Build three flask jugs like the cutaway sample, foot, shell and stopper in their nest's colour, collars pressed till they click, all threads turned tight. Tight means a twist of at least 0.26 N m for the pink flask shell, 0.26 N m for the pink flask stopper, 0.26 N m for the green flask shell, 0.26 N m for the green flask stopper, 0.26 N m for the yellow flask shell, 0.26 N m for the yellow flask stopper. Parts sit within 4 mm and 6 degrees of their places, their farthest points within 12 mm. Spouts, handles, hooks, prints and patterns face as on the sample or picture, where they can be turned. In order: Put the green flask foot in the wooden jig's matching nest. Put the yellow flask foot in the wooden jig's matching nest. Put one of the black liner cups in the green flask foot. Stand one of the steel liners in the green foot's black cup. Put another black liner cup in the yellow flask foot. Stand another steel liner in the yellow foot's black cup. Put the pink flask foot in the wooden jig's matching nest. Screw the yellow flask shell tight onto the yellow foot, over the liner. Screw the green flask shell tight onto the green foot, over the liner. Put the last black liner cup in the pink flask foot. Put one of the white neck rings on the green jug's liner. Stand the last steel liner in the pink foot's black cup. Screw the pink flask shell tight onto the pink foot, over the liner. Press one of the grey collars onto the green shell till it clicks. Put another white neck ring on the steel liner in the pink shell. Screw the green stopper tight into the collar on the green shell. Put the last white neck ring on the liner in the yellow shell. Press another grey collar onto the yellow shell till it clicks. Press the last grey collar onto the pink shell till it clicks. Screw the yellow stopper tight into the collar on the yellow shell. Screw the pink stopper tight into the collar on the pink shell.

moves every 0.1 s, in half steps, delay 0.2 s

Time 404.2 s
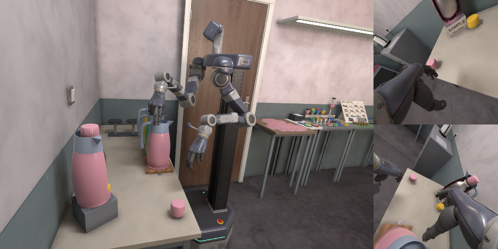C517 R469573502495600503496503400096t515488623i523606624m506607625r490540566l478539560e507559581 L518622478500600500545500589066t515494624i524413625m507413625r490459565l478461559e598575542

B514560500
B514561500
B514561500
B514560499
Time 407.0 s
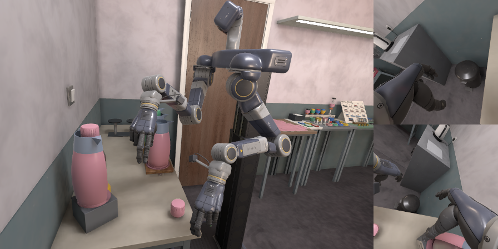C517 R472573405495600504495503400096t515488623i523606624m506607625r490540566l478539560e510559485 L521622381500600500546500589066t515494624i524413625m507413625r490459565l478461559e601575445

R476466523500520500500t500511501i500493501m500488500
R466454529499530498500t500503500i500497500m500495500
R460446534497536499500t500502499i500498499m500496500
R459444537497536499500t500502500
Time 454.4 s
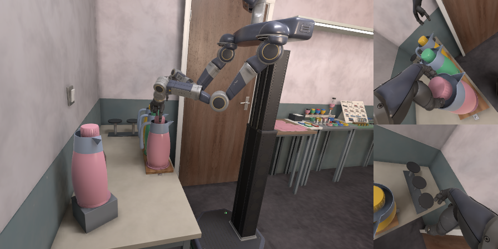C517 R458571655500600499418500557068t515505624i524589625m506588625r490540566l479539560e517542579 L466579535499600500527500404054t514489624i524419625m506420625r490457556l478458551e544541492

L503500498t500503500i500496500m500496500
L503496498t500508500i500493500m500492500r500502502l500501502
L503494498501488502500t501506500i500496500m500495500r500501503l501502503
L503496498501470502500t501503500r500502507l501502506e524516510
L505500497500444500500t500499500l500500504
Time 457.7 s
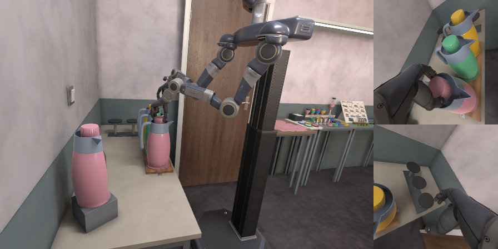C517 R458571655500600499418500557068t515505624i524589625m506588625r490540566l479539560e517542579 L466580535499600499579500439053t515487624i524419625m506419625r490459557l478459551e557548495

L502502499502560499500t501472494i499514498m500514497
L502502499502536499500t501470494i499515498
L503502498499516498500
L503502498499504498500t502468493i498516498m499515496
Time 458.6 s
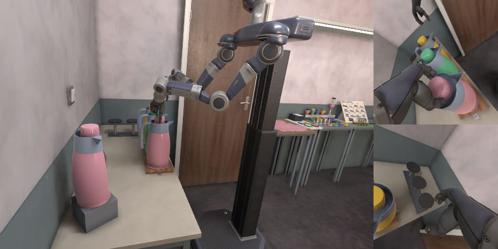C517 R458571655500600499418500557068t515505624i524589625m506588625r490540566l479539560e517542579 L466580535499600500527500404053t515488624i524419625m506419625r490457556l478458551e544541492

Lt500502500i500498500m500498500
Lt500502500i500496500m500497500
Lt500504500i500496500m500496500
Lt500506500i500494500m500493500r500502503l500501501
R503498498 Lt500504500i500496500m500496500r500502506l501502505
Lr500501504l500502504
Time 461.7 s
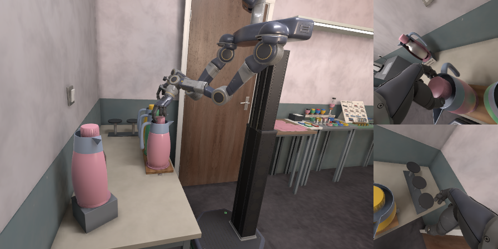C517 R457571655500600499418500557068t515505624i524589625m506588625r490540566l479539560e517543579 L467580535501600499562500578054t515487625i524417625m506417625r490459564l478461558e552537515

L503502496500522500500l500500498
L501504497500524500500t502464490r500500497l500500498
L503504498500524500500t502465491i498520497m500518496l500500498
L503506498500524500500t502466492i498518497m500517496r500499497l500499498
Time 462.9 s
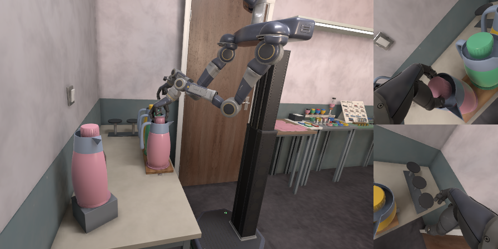C517 R458571655500600499418500557068t515505624i524589625m506588625r490540566l479539560e517543579 L467580535499600500600501493053t515487624i524419625m506420625r490458556l478458551e561549499

L501514497500590500500t502467493i498516498m500515497
L501516497499588498500t502465492
L501516497501586497500
L503516496502570499500
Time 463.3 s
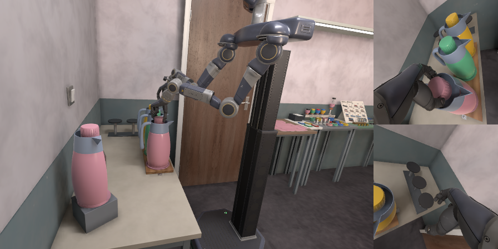C517 R458571655500600499418500557068t515505624i524589625m506588625r490540566l479539560e517543579 L466580535499600499574501433052t516488624i524420625m506420625r489457556l478458551e556548495

L503516498502550499500t497466492m501514497
L503514498500528500500
Lt494467493m501513497
hold
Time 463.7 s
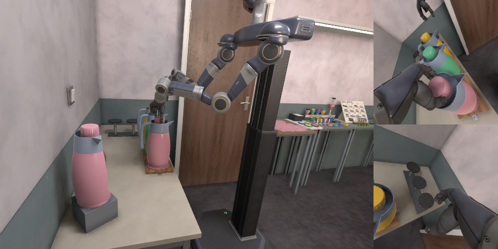C517 R458571655500600499418500557068t515505624i524589625m506588625r490540566l479539560e517543579 L466580535499600500532501405052t520487624i523419625m505421625r489457556l478458551e545541493

hold
Lt494468493
hold
L506516499501496497500t493469493i500515498
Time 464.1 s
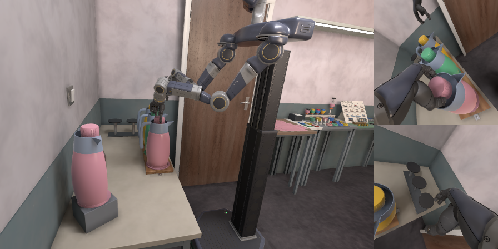C517 R458571655500600499418500557068t515505624i524589625m506588625r490540566l479539560e517543579 L466580535498600500528501404052t519487624i523419625m505421625r489457556l478458551e544541493

L506514499501488497500t496472495i500514499m501512498
L506512499499490498500t497487499i500506500m501505499
L506510499499496498500t502500500i499500500m499500500
L505508497t503501500i499498500m499499500
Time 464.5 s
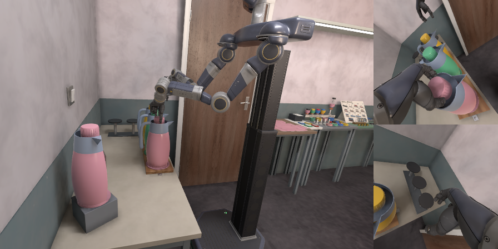C517 R458571655500600499418500557068t515505624i524589625m506588625r490540566l479539560e517543579 L466580535499600501534501406053t516488624i524419625m506420625r489457556l478458551e546542493

L505504497t503502500i499497500m500497500
L505500497t502503500i499496500m500496500
L504496500t500507500i500493500m501492500r500502502l500501501
L504492500501506502500t498505500i501495500m501495500r500502506l500501503
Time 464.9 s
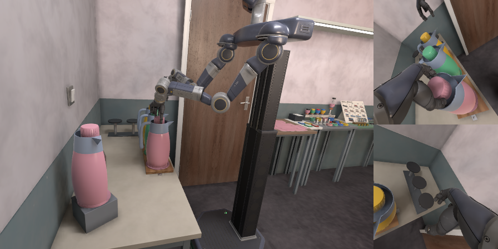C517 R457572655500600499418501557068t515505624i524589625m506588625r490540566l479539560e517543579 L466581535500600500535500406058t518491624i523417625m505418625r489457556l478458551e546542493

L503490498501516502500t497501500i501499500m501498500r500500505
L503472496500514500500t498507500i500493500m500492500r500500503l501501506
L505448497t498510500i500489500m500489500r500500502l501501503
L526438490500494500500r500500502l500500503
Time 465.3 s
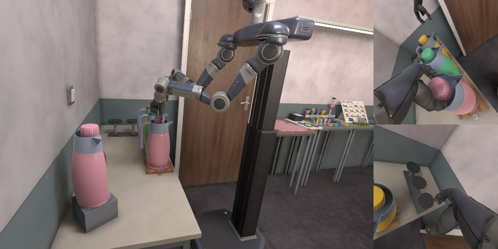C517 R458571655500600499418500557068t515505624i524589625m506588625r490540566l479539560e517543579 L466579535499600500528501404068t516495624i524412625m506412625r490459561l478459554e545542493

L556440478500484500500r500500502l500500502
L576448469500478500500r500500502
L583452465500476500500r500500502
L570464470499480498500
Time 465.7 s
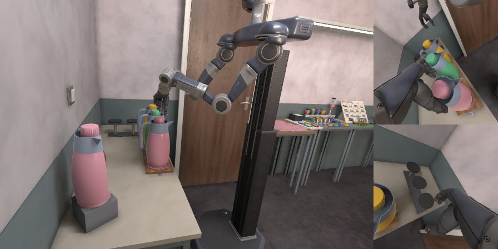C517 R457572655500600499418501557068t515505624i524589625m506588625r490540566l479539560e517543579 L474567532499600500535501406089t515505624i524401625m506401625r490459563l478460558e548544492

L546478479499486498500r500500501l501501501
L523490487499492498500r500501501
L509496495
hold
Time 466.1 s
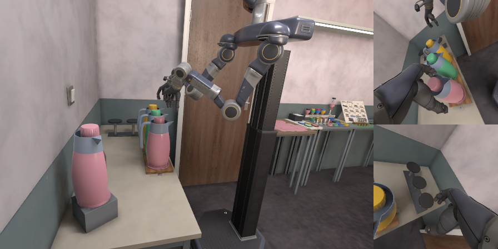C517 R458571655500600499418500557068t515505624i524589625m506588625r490540566l479539560e517543579 L486560526498600500547501412090t515506624i524400625m506401625r490459565l479461559e559550489

hold
hold
hold
hold
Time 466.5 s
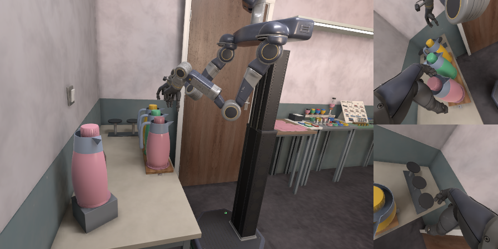C517 R457571655500600499418500557068t515505624i524589625m506588625r490540566l479539560e517543579 L487560526499600500547500412090t515506624i524400625m506401625r490460566l479461560e559550489

hold
hold
hold
hold
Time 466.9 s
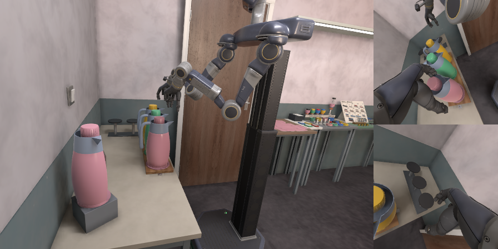C517 R457571655500600499418500557068t515505624i524589625m506588625r490540566l479539560e517543579 L487559526499600500547500412090t515506624i524400625m506401625r490460566l479461560e559550489

hold
hold
hold
hold
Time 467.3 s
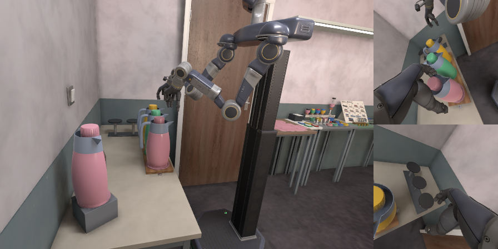C517 R457571655500600499418500557068t515505624i524589625m506588625r490540566l479539560e517543579 L487559526499600500547500412090t515506624i524400625m506401625r490460566l479461560e559550489

done
